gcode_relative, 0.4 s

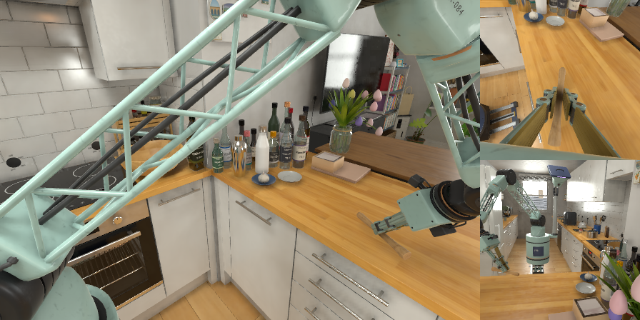R 856 -243 1000, 30 54 -78, 88 -47 2, 16. Camera 138 -418 1493, 58 71 -40, 77 -64 -1

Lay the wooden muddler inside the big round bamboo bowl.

G91 G1 X-28.6 Y84.2 Z39.8 A0.2 B0.2 C1.2 S0.0
